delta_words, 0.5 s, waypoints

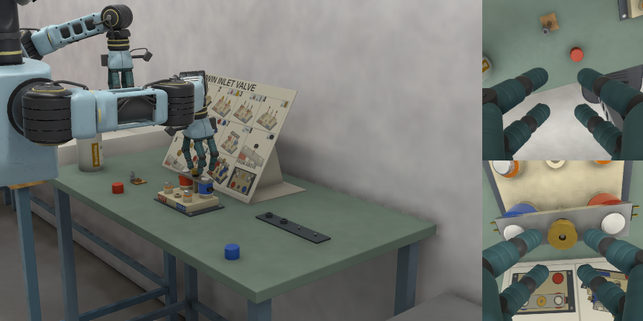R -109 482 1682, 7 100 4, -52 0 85, 33, tips 19 -24 131, 19 25 131, -19 21 131, -19 -21 131. L -333 321 1803, 0 100 0, 35 0 -94, 24, tips 19 20 131, 19 -20 131, -19 -19 131, -19 19 131. Base. Camera 1354, 0 27 96, 100 1 0

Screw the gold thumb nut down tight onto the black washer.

R left 18 away 9 ccw 66 close 3t500502500i500498500m500501500r500499500 L right 0 open 1t500500501i500500500m500500500r500500500 B500500500
